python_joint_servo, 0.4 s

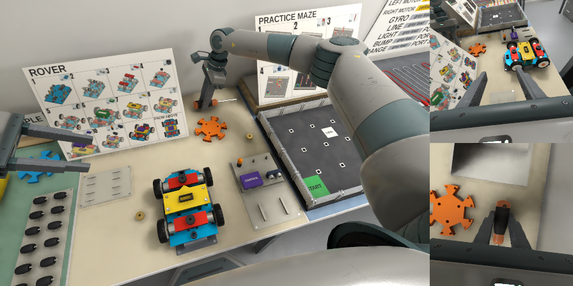R joints 81 28 -92 67 -81 71 -53, 740 -147 23, 0 30 -95, 100 -1 0, 32. L joints 75 74 -79 124 -52 51 -58, 463 200 196, 0 -82 -57, -100 0 0, 70. Torso joints 656. Base. Camera 127 -19 588, 57 -17 -80, -27 -96 0
right.servo_j([1.414, 0.490, -1.598, 1.172, -1.413, 1.230, -0.926])
right.gripper.move(0.032)
left.servo_j([1.311, 1.297, -1.385, 2.157, -0.901, 0.894, -1.008])
left.gripper.move(0.070)
torso.move(0.656)
base.move(0.000, 0.000, 0.000)

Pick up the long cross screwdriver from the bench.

right.servo_j([1.466, 0.565, -1.600, 1.399, -1.433, 1.244, -0.763])
right.gripper.move(0.000)
left.servo_j([1.311, 1.297, -1.385, 2.158, -0.902, 0.894, -1.007])
